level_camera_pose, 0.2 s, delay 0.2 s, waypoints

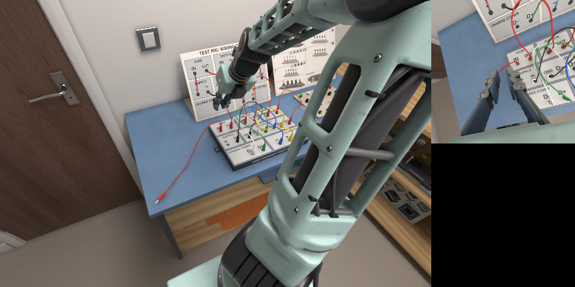R 17 456 589, -26 88 40, 93 13 33, 18. Base. Camera 683, 0 75 66, 100 0 0
R504614397474588540593513533018 B500500500

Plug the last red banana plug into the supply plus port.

R487619380466594507594533508018
